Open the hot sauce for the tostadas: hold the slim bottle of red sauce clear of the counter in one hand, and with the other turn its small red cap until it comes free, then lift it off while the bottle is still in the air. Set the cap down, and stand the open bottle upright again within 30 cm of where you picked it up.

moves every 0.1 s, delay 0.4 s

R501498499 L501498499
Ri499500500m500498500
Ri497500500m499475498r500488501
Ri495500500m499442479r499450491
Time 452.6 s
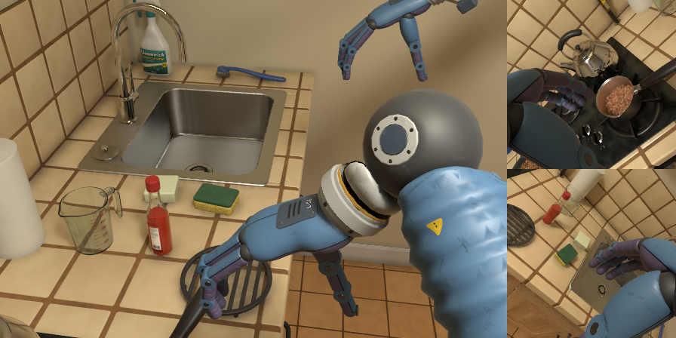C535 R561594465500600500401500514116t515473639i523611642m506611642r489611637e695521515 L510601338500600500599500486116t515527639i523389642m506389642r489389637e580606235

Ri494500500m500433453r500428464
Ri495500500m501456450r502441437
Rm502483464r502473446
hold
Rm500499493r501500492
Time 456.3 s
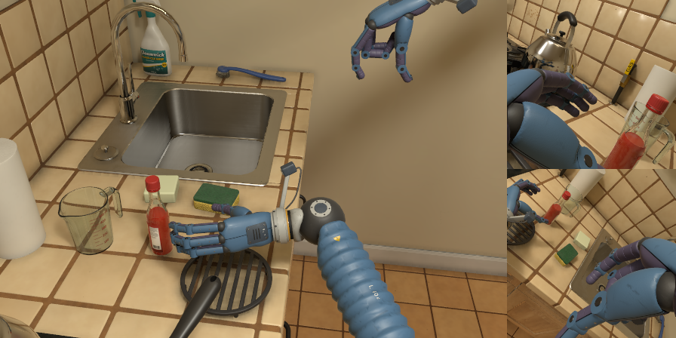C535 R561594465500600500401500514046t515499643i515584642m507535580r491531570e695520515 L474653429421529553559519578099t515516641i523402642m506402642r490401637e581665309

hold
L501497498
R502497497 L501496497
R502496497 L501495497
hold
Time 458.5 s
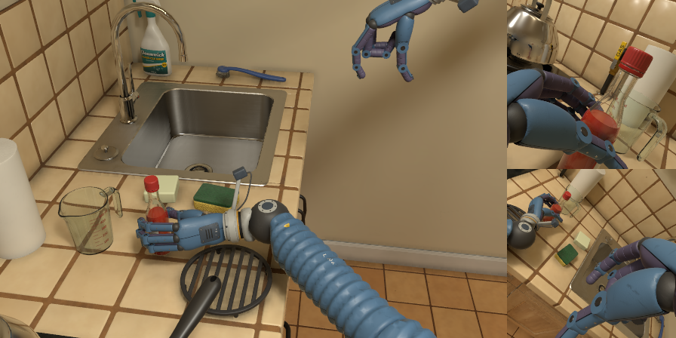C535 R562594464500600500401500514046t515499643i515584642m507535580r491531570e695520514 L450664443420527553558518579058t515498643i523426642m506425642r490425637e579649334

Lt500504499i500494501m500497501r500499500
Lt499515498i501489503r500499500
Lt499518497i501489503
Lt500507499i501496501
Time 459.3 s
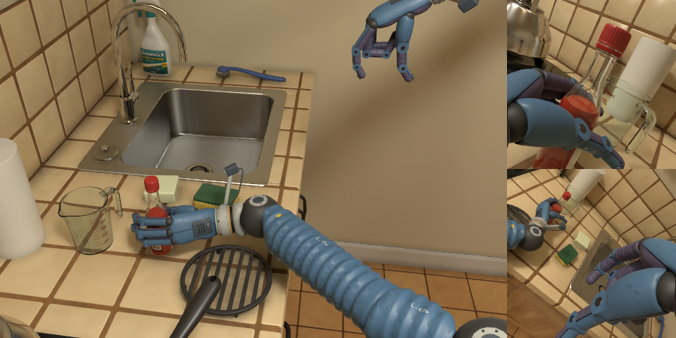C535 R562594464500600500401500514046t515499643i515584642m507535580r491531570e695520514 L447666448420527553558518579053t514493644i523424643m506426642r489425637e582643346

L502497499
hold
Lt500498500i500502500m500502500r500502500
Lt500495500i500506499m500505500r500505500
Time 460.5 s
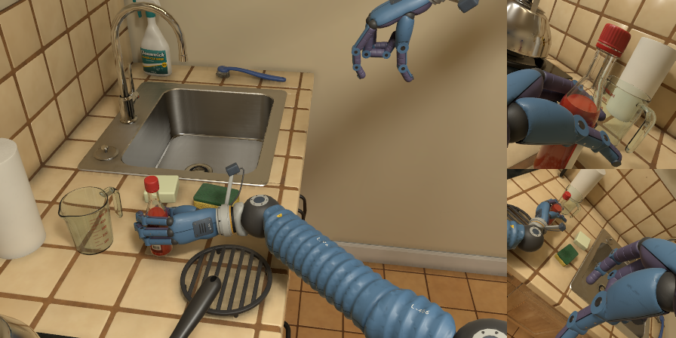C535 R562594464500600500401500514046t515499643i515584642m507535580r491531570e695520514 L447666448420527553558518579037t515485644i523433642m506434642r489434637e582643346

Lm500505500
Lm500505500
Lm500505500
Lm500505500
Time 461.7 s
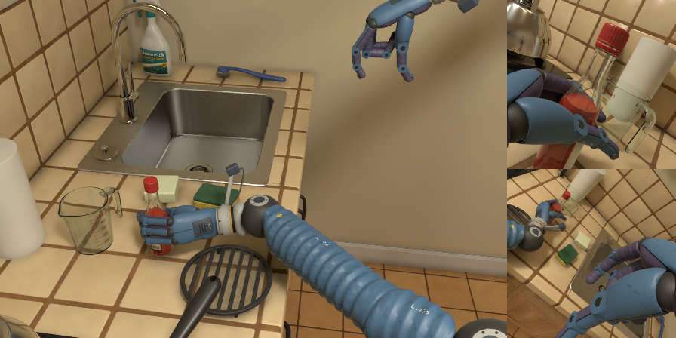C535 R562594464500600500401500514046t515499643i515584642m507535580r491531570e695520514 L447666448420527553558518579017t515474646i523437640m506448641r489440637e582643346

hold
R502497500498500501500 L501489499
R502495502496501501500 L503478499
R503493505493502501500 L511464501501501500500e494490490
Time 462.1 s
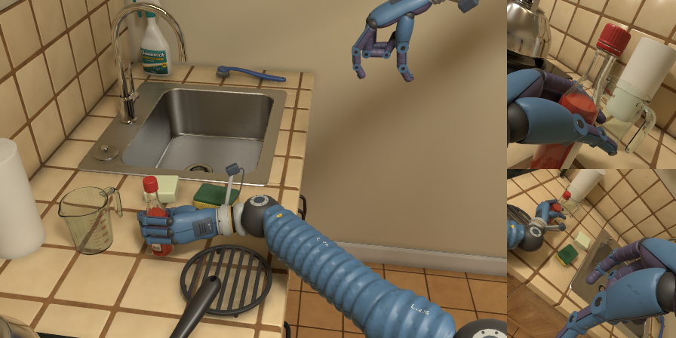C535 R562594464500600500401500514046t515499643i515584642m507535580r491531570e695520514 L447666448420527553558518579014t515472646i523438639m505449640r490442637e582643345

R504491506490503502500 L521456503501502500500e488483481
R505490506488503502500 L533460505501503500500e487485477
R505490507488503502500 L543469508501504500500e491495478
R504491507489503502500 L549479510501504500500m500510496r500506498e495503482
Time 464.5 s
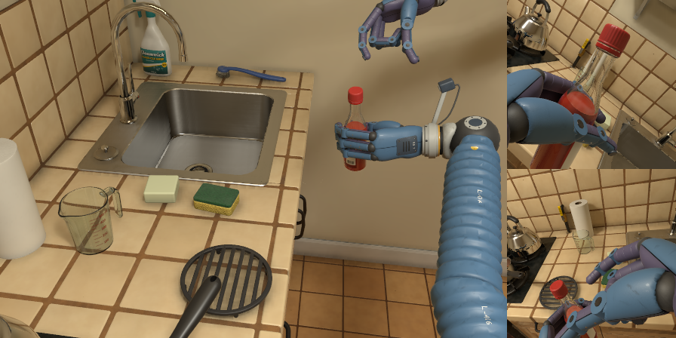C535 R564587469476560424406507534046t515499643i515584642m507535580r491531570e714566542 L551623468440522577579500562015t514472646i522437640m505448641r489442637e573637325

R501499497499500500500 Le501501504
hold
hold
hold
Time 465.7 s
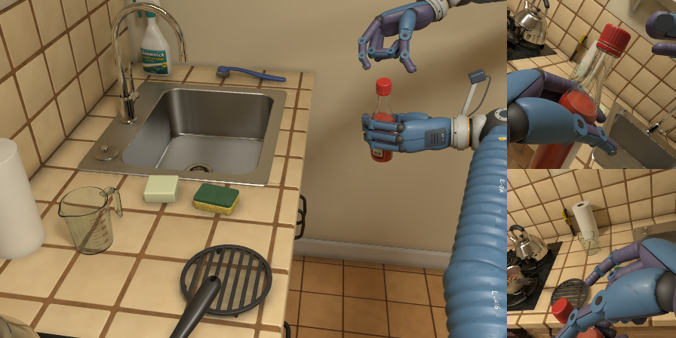C535 R563590465474553419407508536040t515502643i515580642m507535580r491531570e714569543 L562620469443521579581497559015t514472646i523437640m505448641r490442637e573634329

R498506485t500505501i500495500
R499506484t499505501i500495500
R501506484t499505501i500495500 Lt502469494i499516496r500506498
R503504486t499504500i500495500
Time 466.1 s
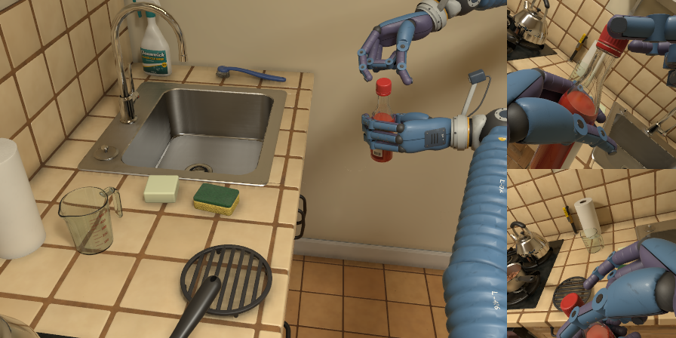C535 R562594459474553419407508536034t515506644i515573642m506535580r491531570e711564541 L562620469443521579581497559014t515471647i523436640m505448641r489442637e573634329

R504502490i500495500
R504500494t499503500i500494500
Rt499504500i500494500
Rt499504500i500494500
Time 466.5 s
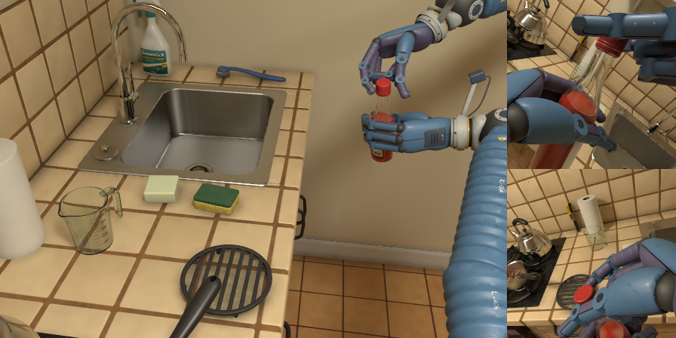C535 R561597454474553420407508536027t515509645i515567642m506535580r491531570e708558539 L562620469443521579581497559012t515469647i523436641m506448642r489442637e573634329

Rt499504500i500500499 Li498514496m500509496
Rt499505500i500501499
Rt499505500
Rt499505500 L501497498500500499500
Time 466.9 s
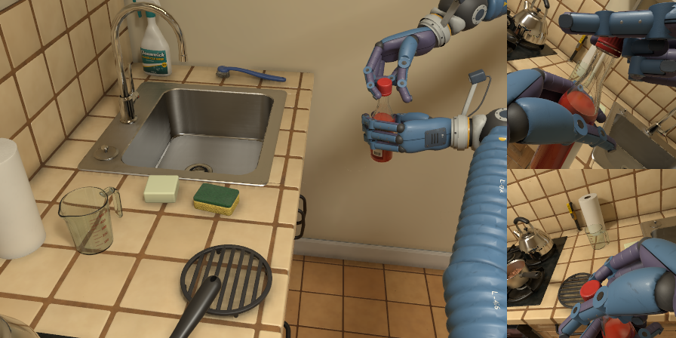C535 R562598452474553420407508536023t516511644i515561643m506535580r491531570e708556538 L562620469443521579581497559012t515469647i523437641m506448642r489442637e573634329

Rt499505500
Rt499505500
Rt498505500 Li499513498m500508497
Rt498505500
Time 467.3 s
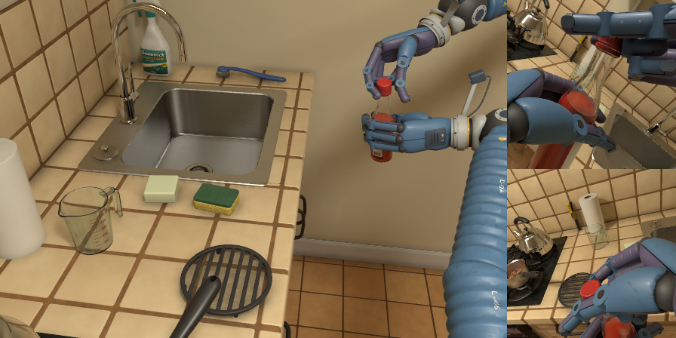C535 R562598452474553420407508536020t516514644i515562642m506536580r491531570e708556538 L562620469443521579581497559011t515469647i522437640m506448641r489442637e573634329

Rt498505500
Rt499505500 Li498515496
Rt499505500
Rt499505500
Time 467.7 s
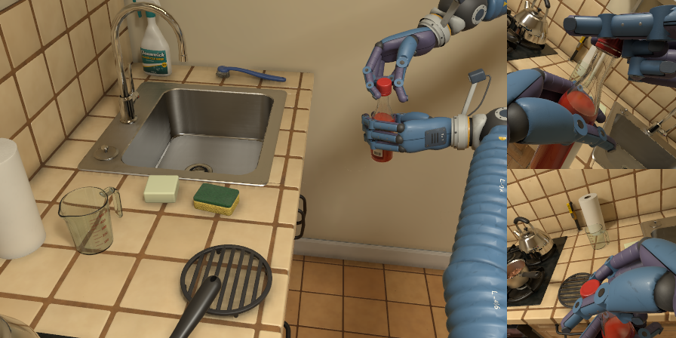C535 R562598452474553419407508536017t516517644i515563642m506536580r491531570e708556538 L562620469443521579581497559012t515469647i523436641m506448641r489442637e573634329

hold
Rt498500500
Rt499514500i501486495m500499498r500500498
Rt500525499i503477491m500500496r500500496
Rt500519500i502483494
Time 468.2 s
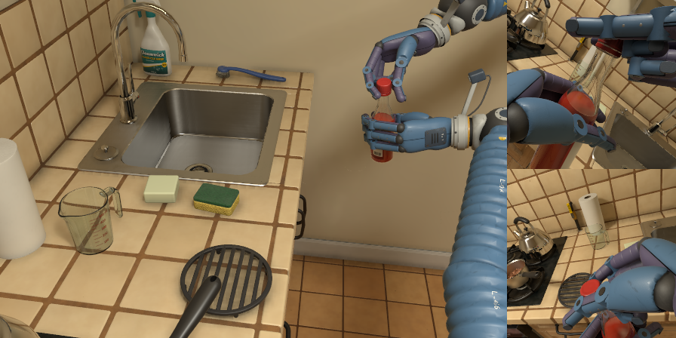C535 R562598452474553419407508536014t516521645i515563642m506536580r491531570e708556538 L562620469443521579581497559012t515469647i522436641m506448642r489442637e573634329

Rt500520498i502480492m500500496r500500496
R501498498500499500500t500524497i502475489m500500496r500501496 L501498498501502500500
R501498499500496499500t501528496i503471486 L502498498501506501500
R501498500499491498500t501532495i504468484m501500496r500501497 L503498498502511501500e499512484
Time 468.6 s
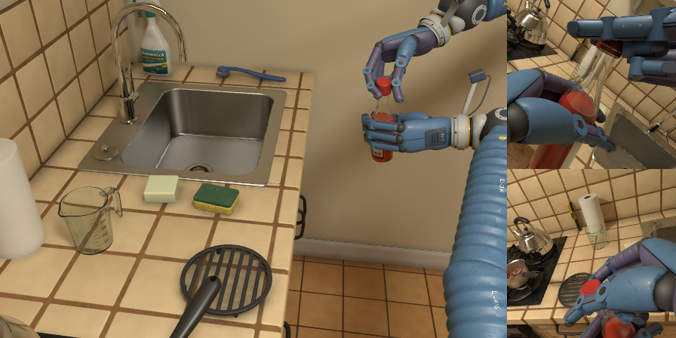C535 R562598452474553420407508536007t516526645i516560641m506536579r491531568e708556538 L562620469443521579581497559012t515469647i522436641m506448641r489442637e573634329

R501498501498486498500t501536493i504465482r500501497 L503498497503516502500e503530478
R501498501497483498500t501529494i503470485m500500496r500501497 L503498497503519503500e507542474
R502498501496482497500t501532492i504467482m500500497r500501497 L503498495504520503500
R502496501496482497500m500500497r500501498 L504497495505520503500
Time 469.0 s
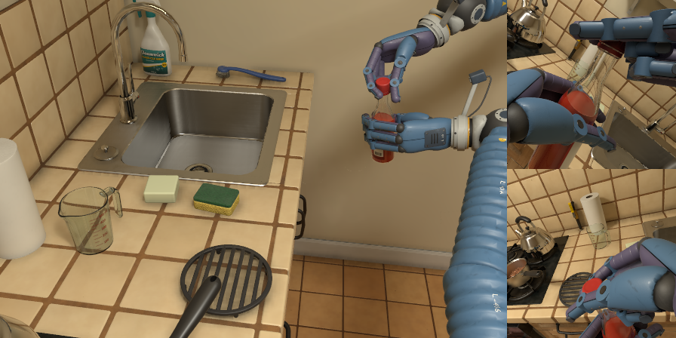C535 R562598452476553419406509533003t516530646i516559641m506538576r491532563e707559539 L562620469445521581583497556012t515469647i522436641m506448641r489442637e573635327

R502496500497482497500t499532493i504467483m500499498r500502498 L504497495504521503500t502470493m500507497r501504499
R502496500497481497500i504468484m500499498 L503497495504521503500e496501466
R501497500497481497500t498528494i503471487m500498499 L502498495504521503500e496499467
R500498501497481497500t498529493i504471486 L502499496504522503500e497498469
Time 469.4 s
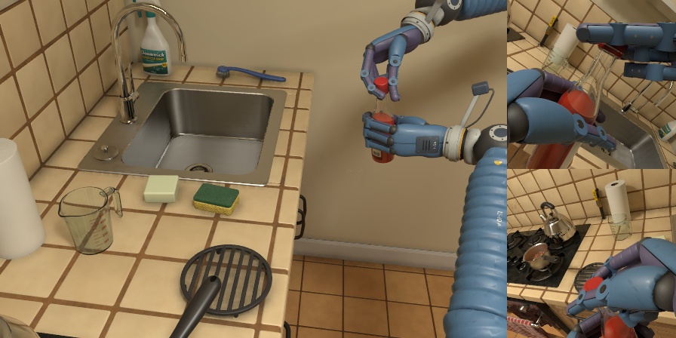C535 R562598453496551414401513512000t518534646i516557640m507539570r491534560e701571543 L564620470466516593594498535011t515468647i522436641m506448641r489443637e574647316

R500498501497481496500t499531492i504469484 L502499495504522503500
R500497501497482497500 L501498494504521503500e503508478
R500497500498484497500i505471485e471504494 L501498494504519502500
R501497500498486497500e472515496 L502498495503517502500
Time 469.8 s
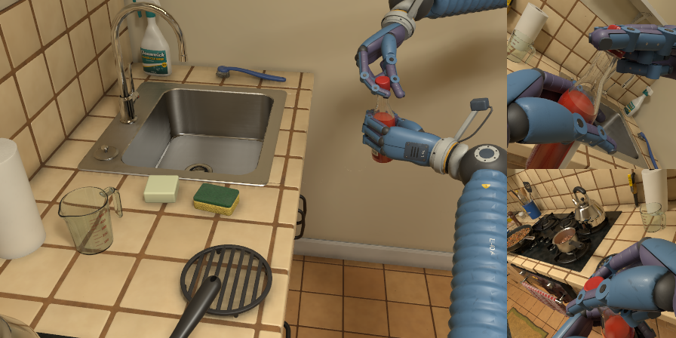C535 R564598453520547414402516486000t518535646i516556640m507539568r491536558e692574542 L567619469491511599600501509014t515471646i522435641m506448641r489443637e573648303

R501498500499489498500e477520498 L501499496502514502500
R501499500499492498500e482516498 L501499497501510501500
L500498497501505501500
hold
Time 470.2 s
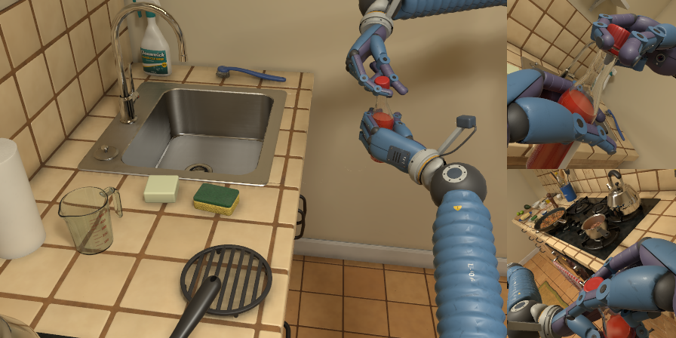C535 R564597454543542420410518460001t517532646i515556640m507539568r491536558e681574540 L569619468520505598598505480014t514471646i522435641m506448641r490442637e573649293

hold
hold
R501497499t500523497i503480492m500499499 Lt504468494m499507498
R501497499t500505500i501495499m500499500
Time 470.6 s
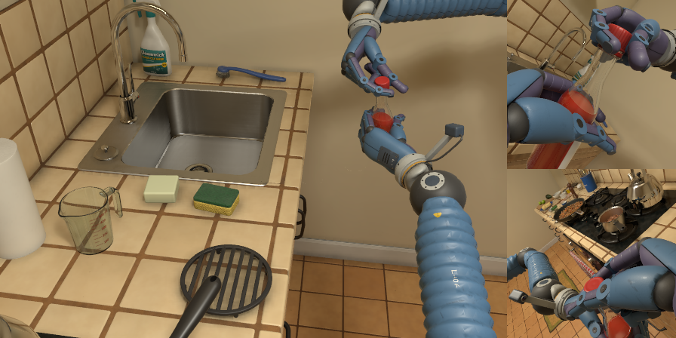C535 R565597455554538425416519449001t517532646i515556640m507539567r491536558e674580540 L570619467534503594594508466014t514471646i522435641m506448641r489442637e572646290

Rt500499500i499500500m500500501
R501496498i499500500m500501500
Rt500499500i500499499m500501500
R501495498
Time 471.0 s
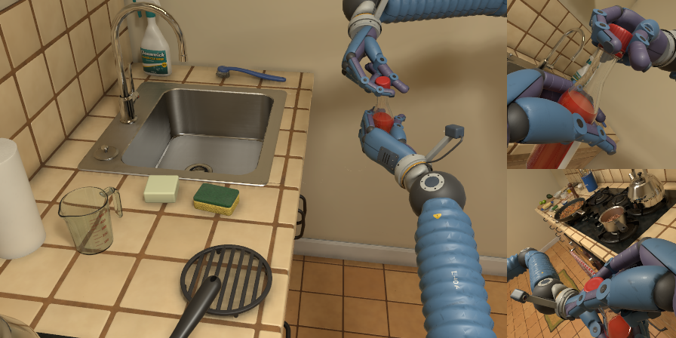C535 R565597455554538425416519449001t517532646i515556640m507539567r491536558e674580540 L571619467534503594594509466015t514471646i522435641m506448642r489442637e572646289

R501492497t499497500i500500499
R500488496t498489500i500506500m500499502r500498505
R499483495t498488499i501508501m500497506r500498506e493488495
R499479495i501509501m500494510r500498507
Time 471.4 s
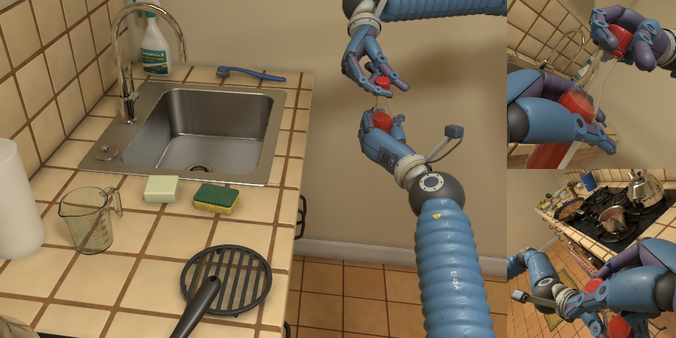C535 R565596455554538425416519449007t517529646i514560641m506540568r491536558e674579539 L570619466534503594594509466015t514471646i522435641m505447642r489442637e572646289

R499481495t499497499i500503501m500496509r500499507
R499485496i500499500m500500504r500498506
R500491498i500497500m500500503
Rm500499504r500499502
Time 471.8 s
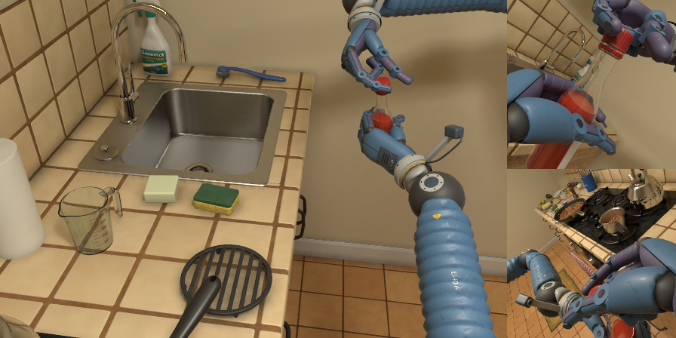C535 R564593454554538425416519449018t516519646i515566641m506538570r491534562e673577538 L570619466534503594594509466015t514471646i522435641m505447642r489442637e572646289

hold
R501498498m500499502
hold
Rt498496500i500506501m500500506
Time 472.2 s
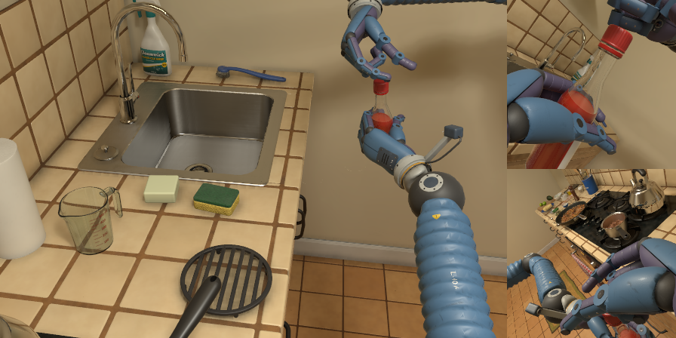C535 R563587453554539425416519450022t516515645i515568642m506536577r491531569e673573537 L570619466534503594594508466015t514471646i522435641m505447642r489442637e572646289

Rt498483500i502521503m499505527
Rt499474499i505534502m499530553
Rt500469496i507535499m500567554
Rt501473494i506522497m501566532
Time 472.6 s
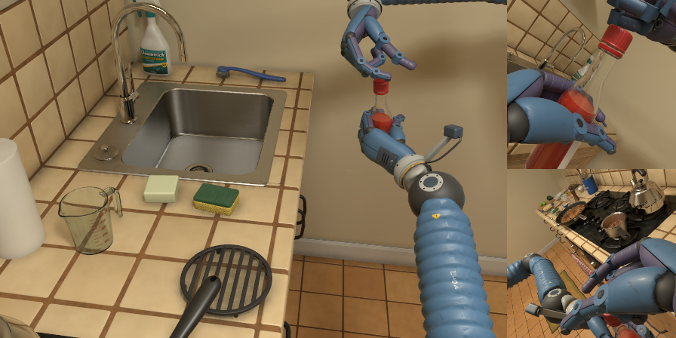C535 R563587453554539425416519450021t516515645i515567642m506535578r491531570e672573537 L570619467534503594594508466015t514471646i522435641m505447642r489442637e572646289

Rm501542508 Lt505468494i499516496r500504499
Rt500492497m501516499
hold
Rm500502500
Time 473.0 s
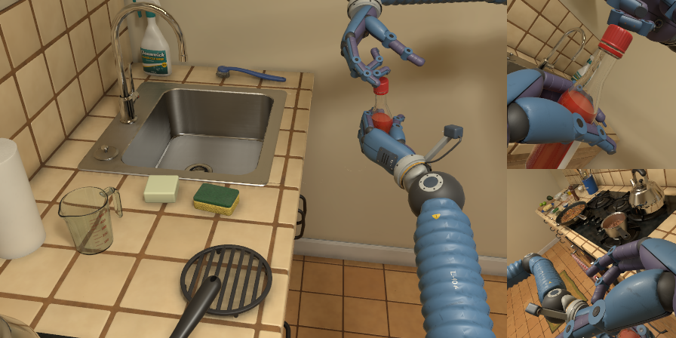C535 R563587453554539425416519450079t515490644i520602644m505567634r491531570e672573537 L570619466534503594594508466015t514471646i522435641m505447642r489442637e572646289

Rt500506502i500497500m500496500
R502498499501503498500t500509502i500493500m500492500 L500498499499499501500
R502499500502507495500t500512502i501491500m500490500 L500499500499497502500
R503499502502511492500t499510503i501490500m500489500 L500499501499495503500
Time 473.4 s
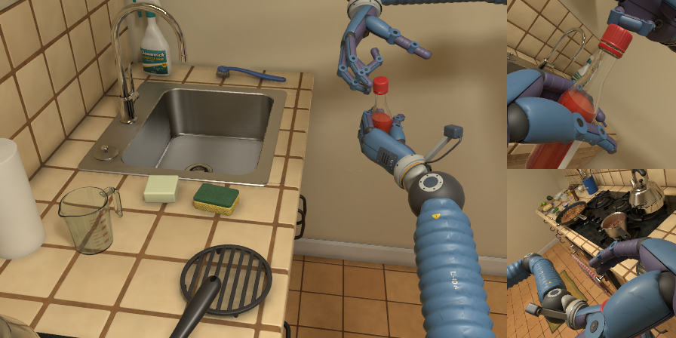C535 R563587453554539425416519450116t515473639i523611642m506610642r491531570e672573537 L570619466534503594594508466015t515471646i522435641m505447642r489442637e572646289

R503500503503514491500t500510502i500490500m500489500 L499500501498494503500
R504500504503515490500t500511500i500490500m500489500 L498500501498493504500
R504500504503516489500t500511498i500490500m500490500 L498501502498493504500
R504501503503516489500t500501498i500490500m500490500 L498502503498494503500
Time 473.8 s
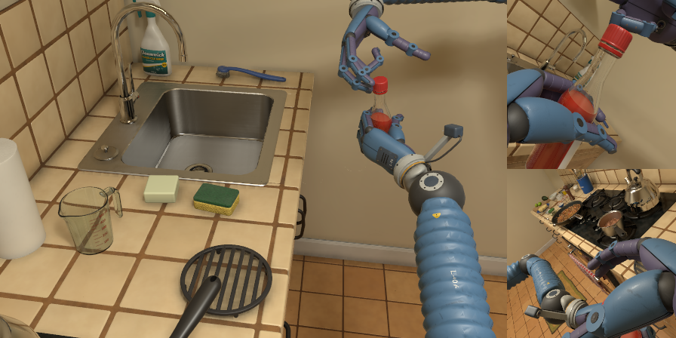C535 R563587453552538423414523454107t515481641i523604642m506603642r491531570e674573538 L570619467532504595594509468015t515471646i522435641m505447642r489442637e572646290

R504501504503515490500t500501500i500495500m500495500 L498502503498494503500
R504501504504515490500t500504498i500495500m500495500 L498502503498493504500
R504501505504516490500t500508499i500495500 L499502503499493504500
R505501506503516489500t500497499i500499500m500499500 L499502503499493503500
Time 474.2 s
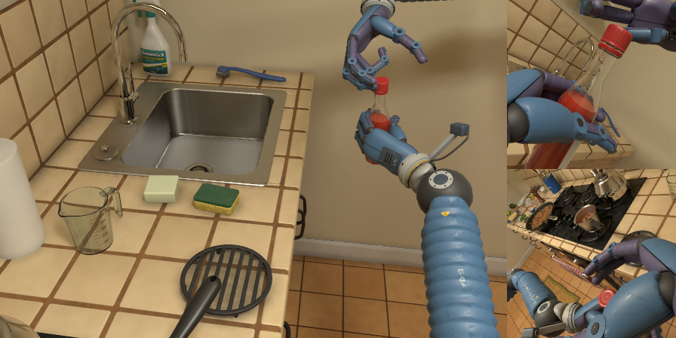C535 R564588455539534414411538474078t515497642i524591642m506589642r491531570e682572540 L568621468523508597596513476015t515471646i522435641m505447642r489442637e573649292

R505502506503515489500t500510502i499491499m500492498r500501498 L499502504498493503500e502504513
R505502506504515489500t500523504i499486498m499487497r500500496 L499502504498494503500e502503513
R505502506504515489500t501530503i499484497m499485496r500500496 L498503503499494503500e503505513
R505502507503516490500t500494498i501507501m499504501r500500502 L498504503499493503500
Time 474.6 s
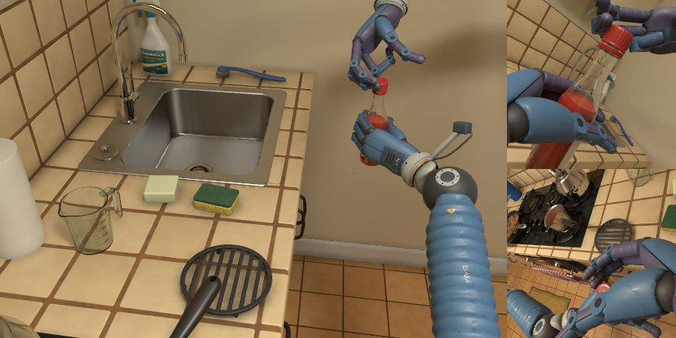C535 R564589457524533409415552497068t515499643i524583642m506582642r491531570e690571541 L566623470513511599597517485015t515471646i523435641m505447642r489442637e574652296

R506502507503516489500i501512502m499508502r500500504e510500501 L498503503499493503500
R506502507504515489500m499509502 L498503503499494502500
R505503507504515489500t500494499m498505500 L497502503500494502500
R505503506504516488500 L497501503500493502500
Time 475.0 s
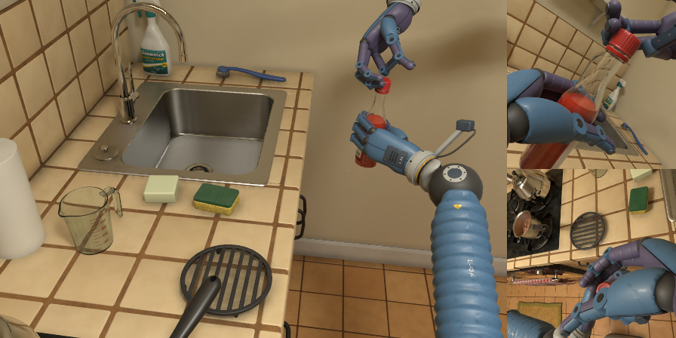C535 R564590460508534406426565517037t515519646i523568640m507574641r491531567e696568542 L565625473503515599597522494014t513470646i523435641m505447642r489442638e575654301

R506504507504516488500 L497502503499493502500e503504515
R507504507504516488500 L497502503499493502500i498513497
R507504507504516488500m497501499 L497502504499494501500
R507504507504516487500m496500499 L496502503499494500500
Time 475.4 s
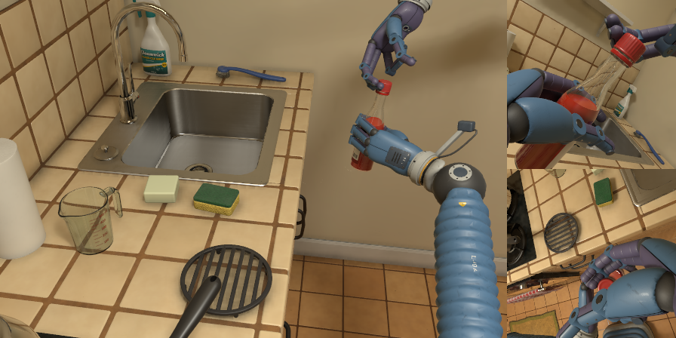C535 R565592464492538408442574535063t515503643i524580642m508582643r491531571e701567542 L564628475493517598596527502014t512470646i524436640m505447642r489441638e576656306

R507504506503516487500 L495502503499493500500t511468495m500508497e504502514
R507504506503516487500m495498499 L495503503499493500500e504502515
R507503506504516487500 L495503503500494499500t513467495i497510498e504502514
R507504506504516486500m494497499 L494504503499494498500
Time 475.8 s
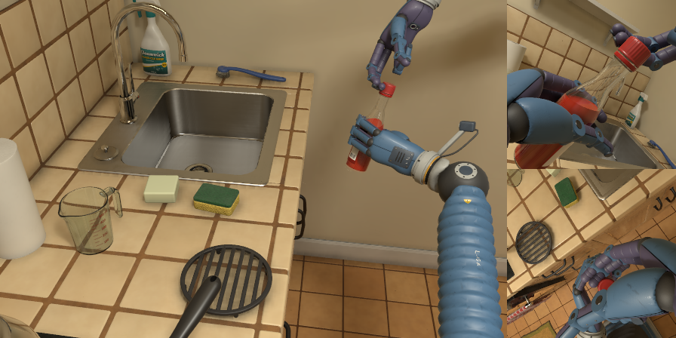C535 R566594467477544413464579550065t515502643i524580642m508583643r491531571e704563540 L563630478482519596594533511014t509471646i524438640m505447642r489439638e578658312

R508502506503516486500m494497499 L493503502499493498500t514467494r499508497
R508503506503516486500e494482491 L492504502499493498500
R508502505504517486500e492481489 L493504503499494498500t507468494i497515494m499510494r499508497e503500514
R508501505504517486500m494500498e491477487 L492504502499494497500e500494514
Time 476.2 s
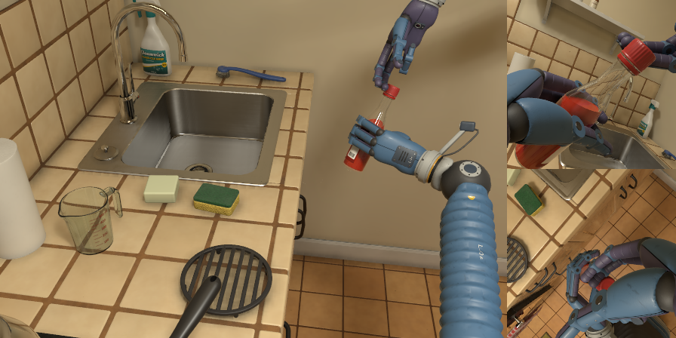C535 R566597471466552422489581558065t515502643i524580642m508583642r491532571e704556538 L563633481471519594590539520012t509471646i524439640m506448642r490438638e579659317

R508500504504516486500e490476486 L491504502499493496500e499490514
R507501503503516486500 L493502503499493497500i498511496r499507497e499488515
R507501504503516486500m495505500 L493503502498494497500e500490514
R505500504503516487500m500504501 L496501502498494498500t506468494i498513496m500508497r500505499e502494514
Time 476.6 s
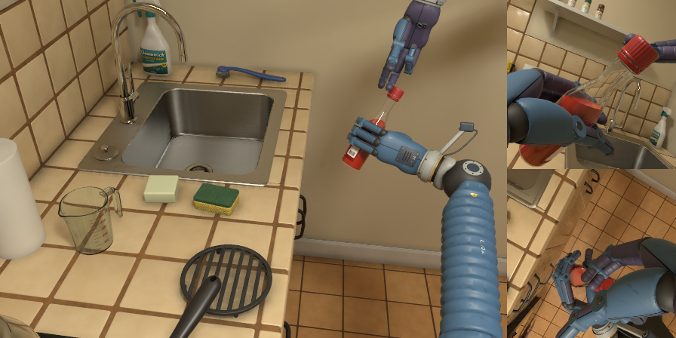C535 R567599475458560432516578560063t515502643i524580642m507579643r491532571e702548534 L562634483461519590585545527012t510471646i523441640m506448641r490437638e581659323

R503501502503516487500m504501501 L499502502498494499500t502470494i498516495r501502500e504499516
R502501502503516488500 L500502502498494501500
R501500502503516489500 L500501501498494502500t500471494r500504499
R501499502503515489500m501500500 L500499500498493502500
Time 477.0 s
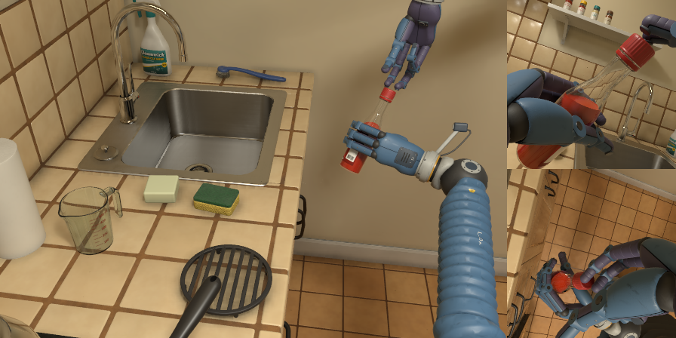C535 R568601478455571446542571557063t515502643i524580642m502580641r491531571e699538529 L559637484452519585581548535009t512469646i522440639m505449639r489439636e580655327

R501499501503515489500 L500499500498493502500
R501499501503515489500 L499499500498494503500e503497513
R501499501503515489500 L499499499498494503500
R500499500503513491500e480500495 L499499498498494503500t501471494i499516495m500509496r501504499
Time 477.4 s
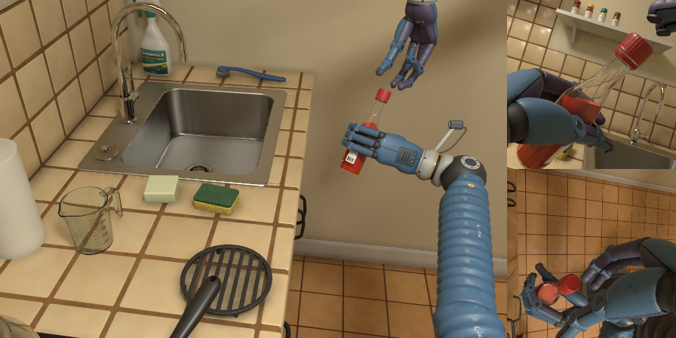C535 R569603481456580460566559546064t515502643i524580642m506581642r491531571e693529521 L558638485444520580576550541009t511468646i521440638m505449640r490438637e581655332

R500498499503510493500e483509503 L500499499498495502500
R501499500501507495500 L500498499499497502500
R501499500501505497500 L501498499499498501500
hold
